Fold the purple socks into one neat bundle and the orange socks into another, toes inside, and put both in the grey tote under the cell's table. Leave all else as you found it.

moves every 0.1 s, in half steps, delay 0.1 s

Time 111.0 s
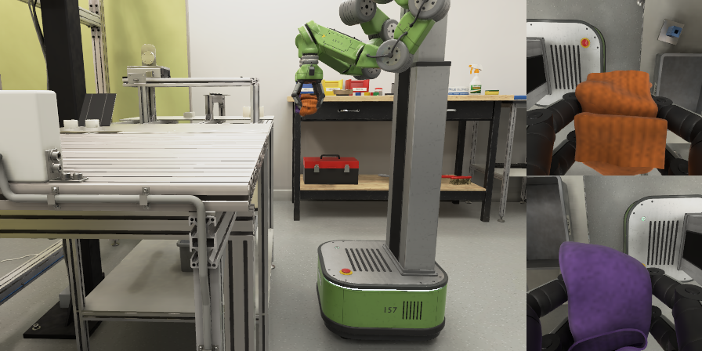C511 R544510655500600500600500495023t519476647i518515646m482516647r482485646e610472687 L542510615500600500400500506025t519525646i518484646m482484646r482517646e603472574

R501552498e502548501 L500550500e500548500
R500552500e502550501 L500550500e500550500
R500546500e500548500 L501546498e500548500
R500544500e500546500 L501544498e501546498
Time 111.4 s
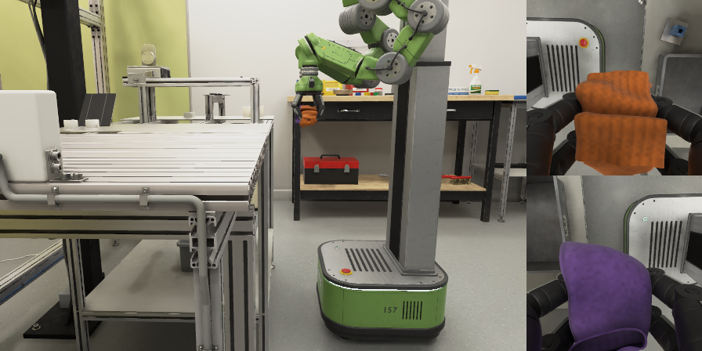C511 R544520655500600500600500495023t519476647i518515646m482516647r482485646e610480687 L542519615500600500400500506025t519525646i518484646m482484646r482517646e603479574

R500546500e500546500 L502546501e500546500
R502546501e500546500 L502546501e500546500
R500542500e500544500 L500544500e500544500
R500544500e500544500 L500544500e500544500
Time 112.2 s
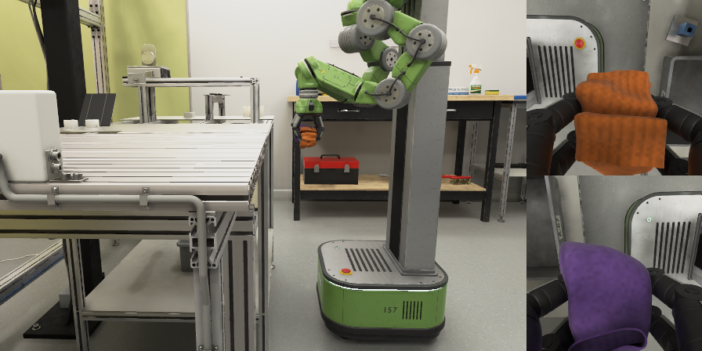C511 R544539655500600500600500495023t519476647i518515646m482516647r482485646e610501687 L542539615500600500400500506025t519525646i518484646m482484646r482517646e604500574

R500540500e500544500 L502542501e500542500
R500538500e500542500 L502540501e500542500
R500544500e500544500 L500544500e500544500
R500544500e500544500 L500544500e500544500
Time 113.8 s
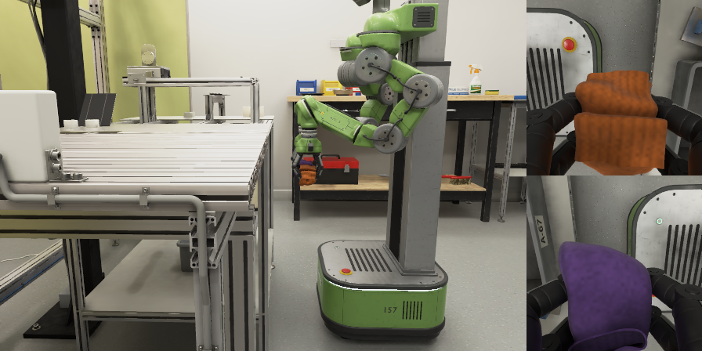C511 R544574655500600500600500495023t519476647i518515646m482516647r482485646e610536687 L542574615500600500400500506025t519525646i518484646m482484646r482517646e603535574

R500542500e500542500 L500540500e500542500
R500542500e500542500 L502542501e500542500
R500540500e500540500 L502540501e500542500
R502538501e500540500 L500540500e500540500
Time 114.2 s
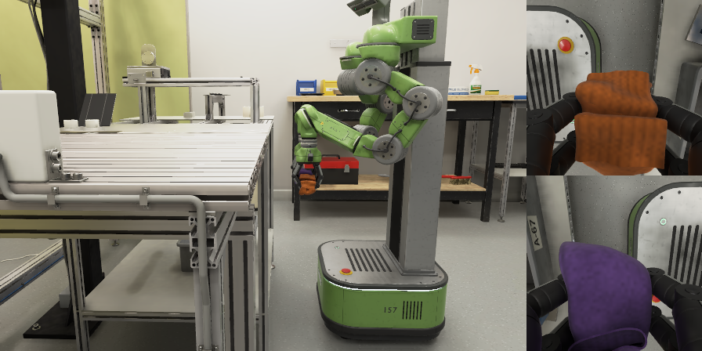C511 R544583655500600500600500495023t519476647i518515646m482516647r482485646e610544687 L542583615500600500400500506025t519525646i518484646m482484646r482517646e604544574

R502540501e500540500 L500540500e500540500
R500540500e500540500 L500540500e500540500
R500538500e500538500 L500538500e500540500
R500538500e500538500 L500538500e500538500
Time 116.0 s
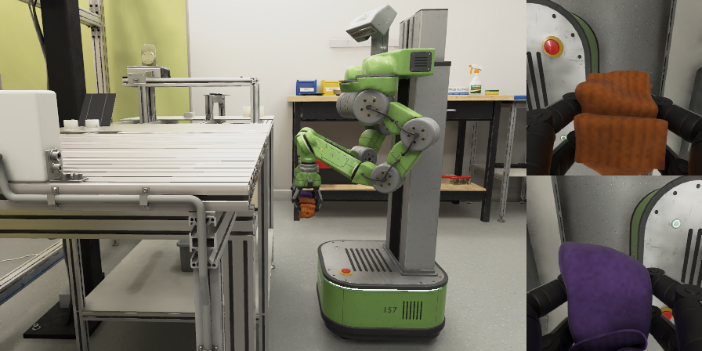C511 R544603655500600500600500495023t519476647i518515646m482516647r482485646e610565687 L542603615500600500400500506025t519525646i518484646m482484646r482517646e603564574

R462520534501500512500 L462522534501500512500
R441532550500500516500 L440532552500500516500
R431538561501500519500 L429538562501500519500
R426542567502500522500 L423542568502498522500
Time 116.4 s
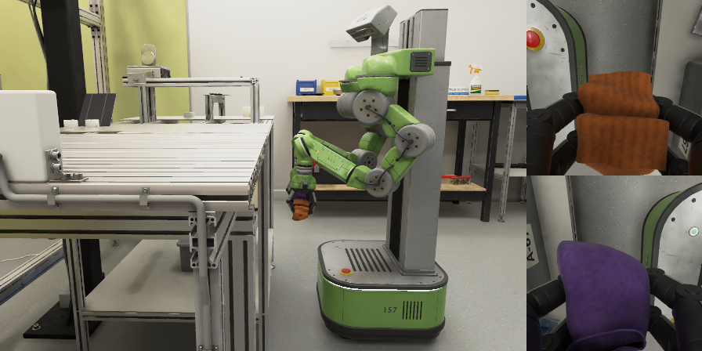C511 R535608662492600500600508495023t519476647i518515646m482516647r482485646e609571684 L533608622492600500400492506025t519525646i518484646m482484646r482517646e595571580

R423542568504500522500 L421540567503498524500
R421538564504500522500 L421540564504500522500
R418536561502500522500 L417538562502500522500
R411532552501500519500 L410530554501500519500
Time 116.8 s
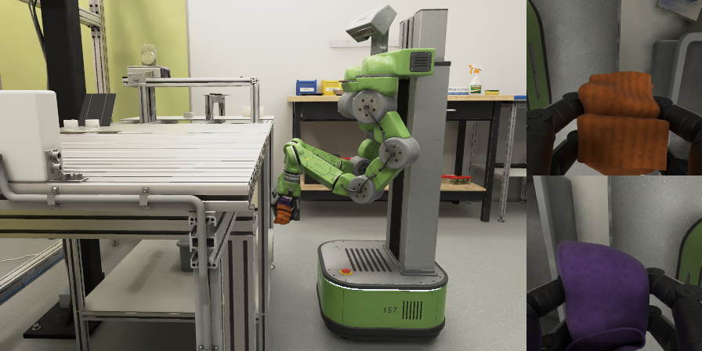C511 R520616674480598501598520495023t519476647i518515646m482516647r482485646e606576682 L518616634480598501402480505025t519525646i518484646m482484646r482517646e587577586

R402524543501500514500 L402522543503500515500
R396514529502500510500 L395514528503500511500
R391506517501500507500 L390508519
R390502511 L388502511
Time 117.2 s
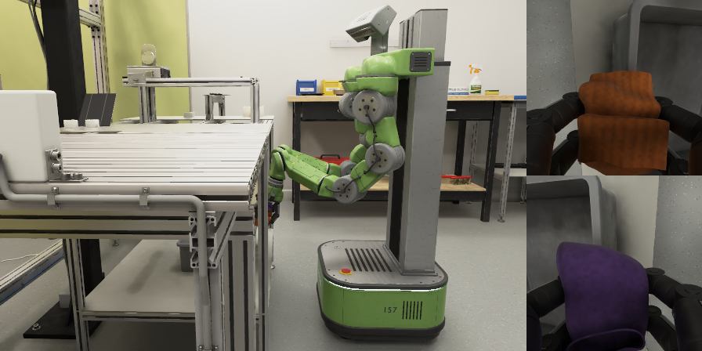C511 R497621684471596501595529496023t519476647i518515646m482516647r482485646e588579681 L495622644471596501404471505025t519525646i518484646m482484646r482517646e571577598

R390506507 L390504507
R398526505501502498500 L398526505502500501500
R415552502500500496500 L414552504502500496500
R445580500499500493500 L443580501501500494500
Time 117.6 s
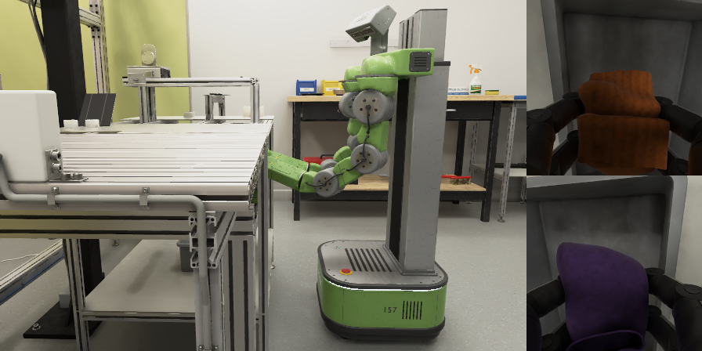C511 R476626686472596502596528495023t519476647i518515646m482516647r482485646e568577682 L474626646472596501404472505025t519525646i518484646m482484646r482517646e554572605

R473598499500500491500 L471598498500500491500
R492608498500500491500 L492610498500500491500
R498606499500500491500 L496606498500500491500
R501590498499500493500 L501590498501500494500
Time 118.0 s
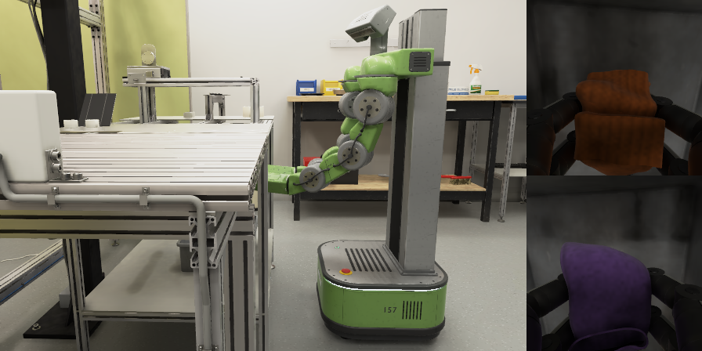C511 R470643686478597501597522495023t519476647i518515646m482516647r482485646e561577682 L468644646478598501403478505025t519525646i518484646m482484646r482517646e547570608

R501566498498500495500 L501564498501500494500
R504534497499500497500 L503534499
L501510498
hold
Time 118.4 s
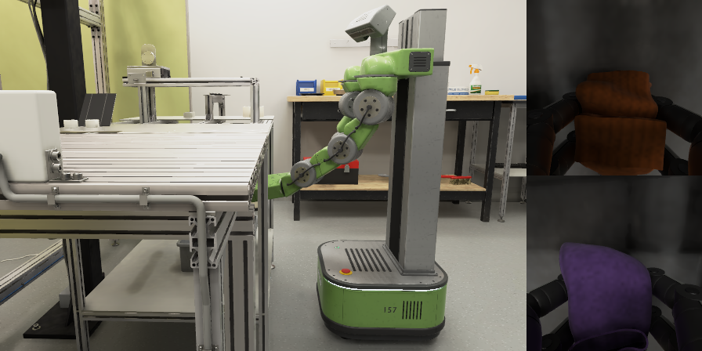C511 R470658686483599501598517495023t519476647i518515646m482516647r482485646e556577682 L468658646483599501402483505025t519525646i518484646m482484646r482517646e541566611

hold
hold
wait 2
R501498498 L501496498
hold
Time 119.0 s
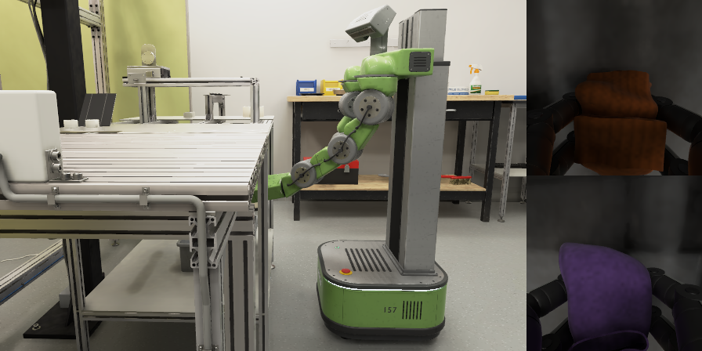C511 R470658686482598501598518495023t519476647i518515646m482516647r482485646e556577682 L468658646483599501402483505025t519525646i518484646m482484646r482517646e541567610

hold
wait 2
R500500500 L501502498
R500506500 L501506498
R500510500 L503508499
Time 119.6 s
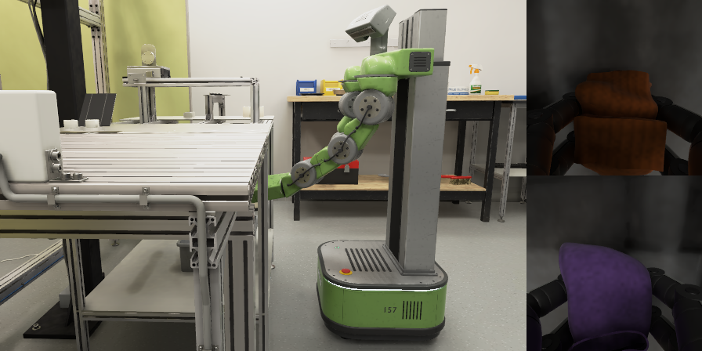C511 R470658686482598501598518495023t519476647i518515646m482516647r482485646e556577682 L468659646483599501402483505025t519525646i518484646m482484646r482517646e541567610

R500510500 L502508501
R502510501 L502510501
R503510499 L500510500
R501510498 L500510500
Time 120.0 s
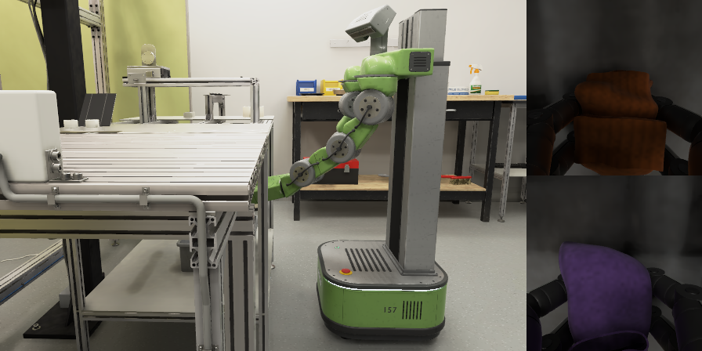C511 R470661686483598501598517495023t519476647i518515646m482516647r482485646e555577682 L468661646483599501402483505025t519525646i518484646m482484646r482516646e539566611

R500510500 L501510498
R500498500 L501498498t500500501
Ri500501500 Lm500499500
hold
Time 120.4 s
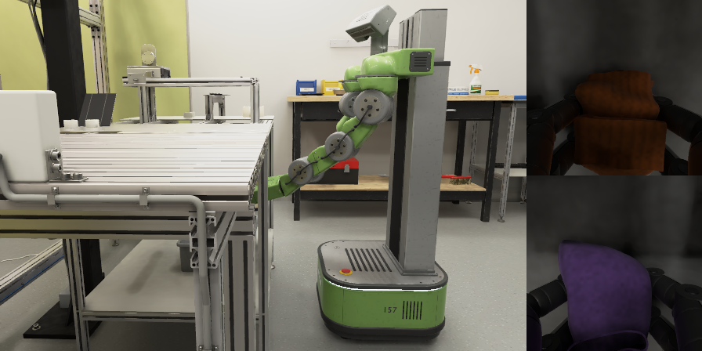C511 R470661686483598501598518495023t519476647i518515646m482515646r482485646e555577682 L468661646483599501402483505023t519525647i518486645m482484646r482516646e539565612

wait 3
R503498499 L503498499
R503494499t500499500i500502501m500502500r500498501 L503494499t500501500i500497501m500498501r500502501
R502490501t500501500i500504501m500504500r500496501 L503490499t500499500i500495501m500496501r500504501
Rt500496500i500511500m500511500r500488500 Lt500504500i500487501m500489501r500511501
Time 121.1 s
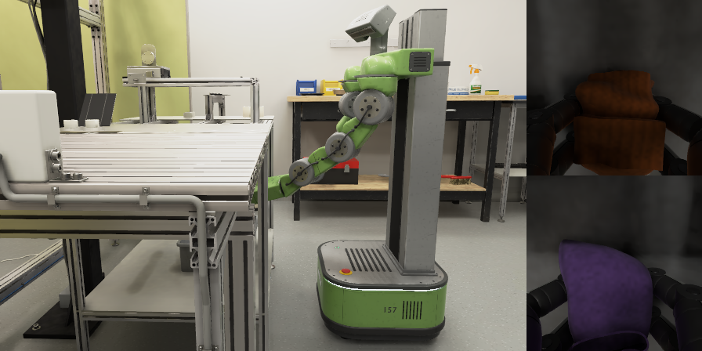C511 R470661686483598501598518495024t519476647i518516646m482516646r482485646e555577682 L468661646483599501402483505024t519525647i518485646m482483646r482517646e539566611

R500496500t500490500i500517500m500517500r500482500 Lt500510500i500482500m500483500r500517500
Rt500484500i500520500m500520500r500479500 Lt500515500i500479500m500480500r500520500
Rt500485500i500518500m500518500r500482500 Lt500514500i500483500m500483500r500517500
hold
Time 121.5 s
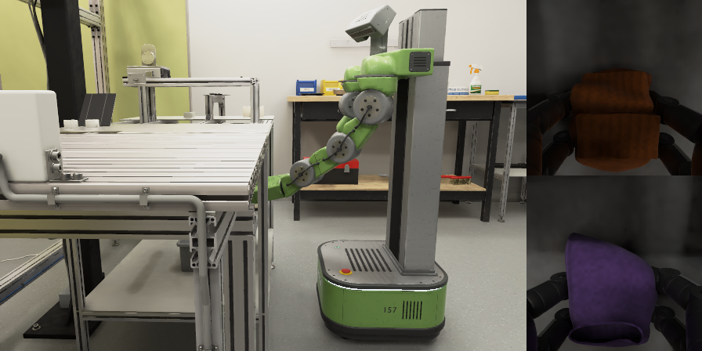C511 R470660686482598501598518495049t519467647i518531647m482531647r482468647e555577682 L468660646483599501402483505050t519534647i518468647m482468647r482532647e540566611

Lm500492500
Lm500494500
Rt500498500i500503500m500503500r500497500 Lt500502500i500497500m500493500r500503500
Rt500492500i500508500m500508500r500492500 Lt500507500i500490500m500487499r500508500
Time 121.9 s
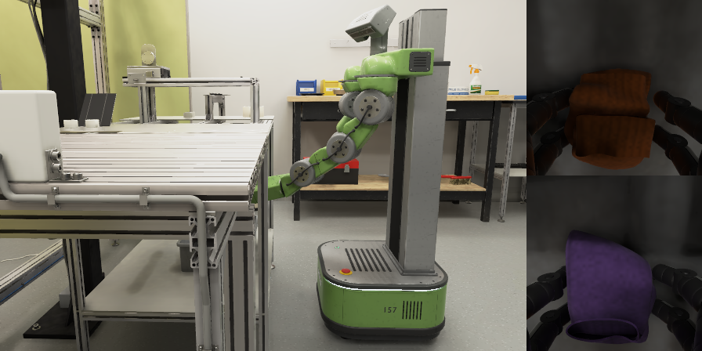C511 R470660686482598501598518495069t519457647i518542647m482542647r482457647e555577682 L468660646483599501402483505069t519543647i518458647m482458647r482542647e540566611

Rt500491500i500509500m500510500r500491500 Lt500509500i500487500m500484499r500509500
Ri500510500m500510500 Li500487499m500485498
Ri500508500m500508500 Li500489499m500489499
Rm500507500 Li500491499m500494499
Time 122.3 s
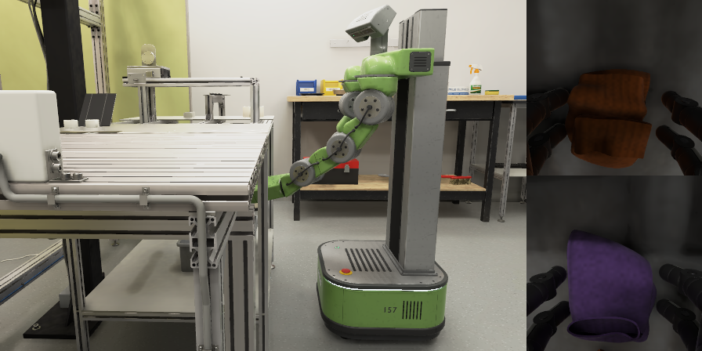C511 R470660686482598501598518495086t519449647i518551647m482551647r482449647e555577682 L468660646483599501402483505087t519552647i518449647m482443646r482551647e540566611

Lm500499500
Lm500502501
R503498499m500503499 L503498499i500497500m500504501
R504480500501500503500m500502499 L503480499501500503500m500505501
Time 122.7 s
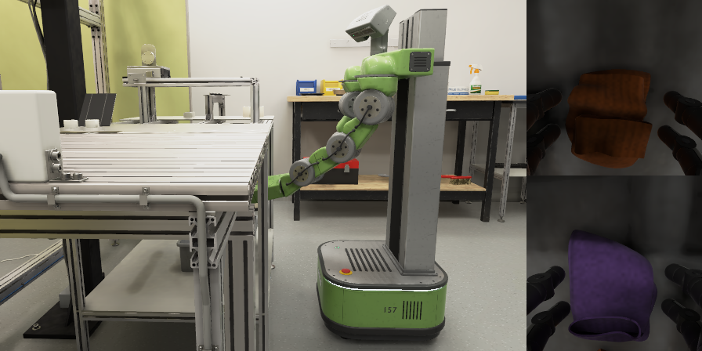C511 R470660686483598501598517495090t519448647i518554647m482554647r482448647e555577682 L468660646483599501402483505092t519552647i518444646m482441646r482551647e540566611

R503456499502500505500 L501456498501500507500i500499500m500506501
R500428500501500507500i500498500m500497500 L503430499500498509500i500504501
R500414500500500509500i500497500 L503414499502498510500i500505501
R502408501500500509500m500497501 L502408501502500510500m500502500
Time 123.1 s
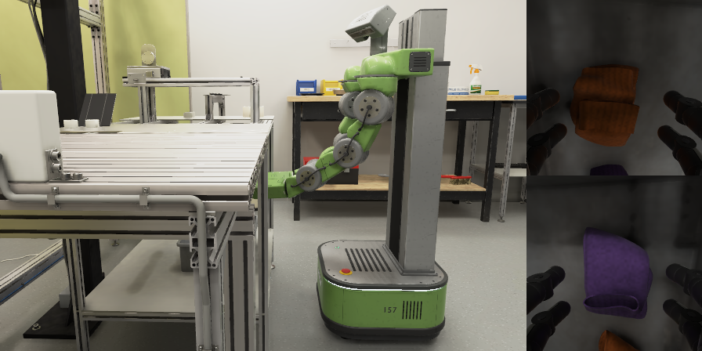C511 R470649686479598501598521495090t519448647i518554647m482555646r482448647e559578682 L468650646479598501402479504092t519552647i518444646m482446647r482551647e545570608

R503408499502500510500 L502408501500500509500i500503500
R500408500502500508500 L502406501500500509500
R501412498501500507500 L502410501500500509500
R500426500501500507500 L501426498501500507500
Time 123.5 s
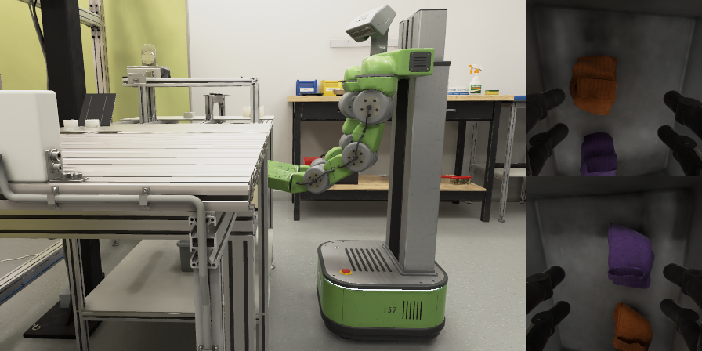C511 R470631686472596502596528496088t519448647i518552647m482552647r482448647e564577682 L468631646472596502404472504088t519552647i518448647m482448647r482551647e552571606

R500446500 L500446500500500504500
R500470500 L500470500
R500488500500500500500
hold
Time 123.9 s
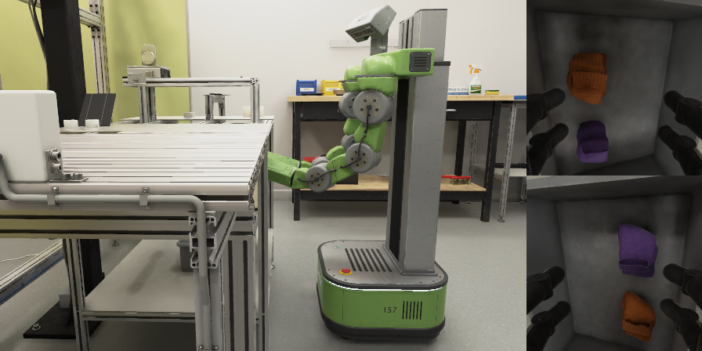C511 R470621686470595502595531496088t519448647i518552647m482552647r482448647e565576682 L468621646469595502405469505088t519552647i518448647m482448647r482551647e553570605

hold
R526498498 L529496497
R556496496499500497500 L556496496499500497500
R587494494498500495500 L587496494499500493500
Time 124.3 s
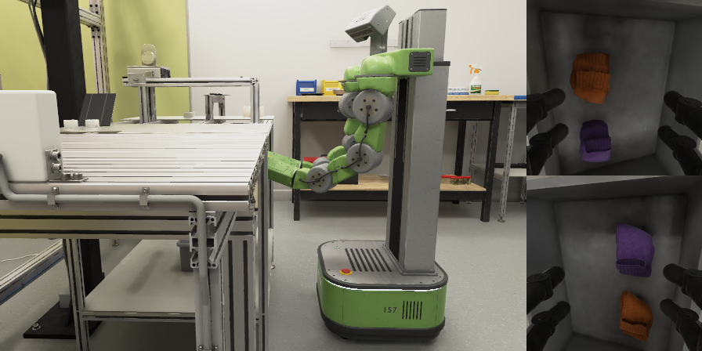C511 R476621686470595502595530495088t519448647i518552647m482552647r482448647e570577682 L473621646470595502405470505088t519552647i518448647m482448647r482551647e557571604

R601494493499500493500 L600494495499500493500
R610496493500500491500 L610496493500500491500
R611496491500500491500 L612496494500500491500
R610496493500500491500 L612496494498500490500
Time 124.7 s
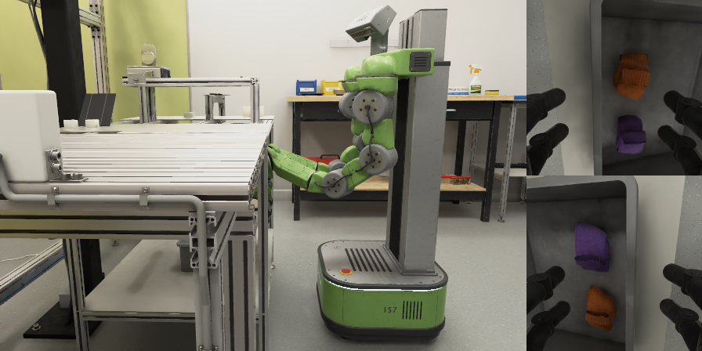C511 R497620684474597501597526495088t519448647i518552647m482552647r482448647e588579681 L495620644474597502404474504088t519552647i518448647m482448647r482551647e571575597

R610496493500500491500 L612496494498500490500
R613496492498500490500 L610496493498500490500
R608496492498500490500 L608496494498500490500
R590496493500500491500 L589496495
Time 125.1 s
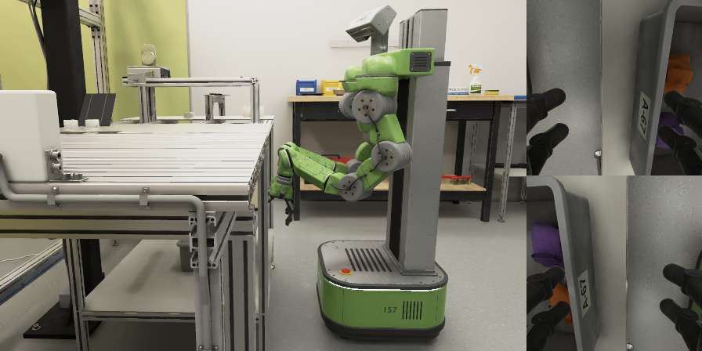C511 R517619683479598501598521495088t519448647i518552647m482552647r482448647e603578681 L515619643479598501402479505088t519552647i518448647m482448647r482551647e581575592

R564498495 L565498496499500493500
R535498498500500496500 L536500496
hold
L502500501
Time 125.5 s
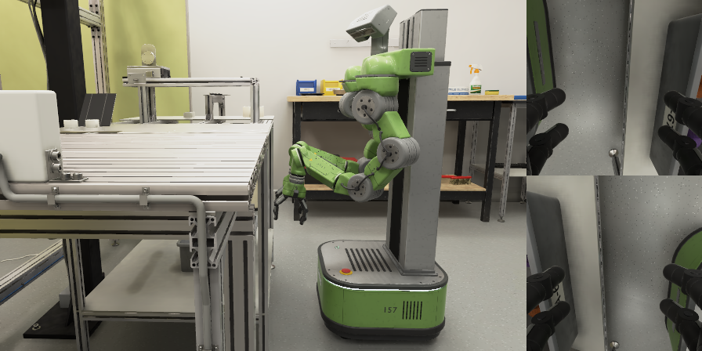C511 R529619682482598501598518495088t519448647i518552647m482552647r482448647e615576680 L526619642482598501402482505088t519552647i518448647m482448647r482551647e588574586

hold
hold
hold
hold
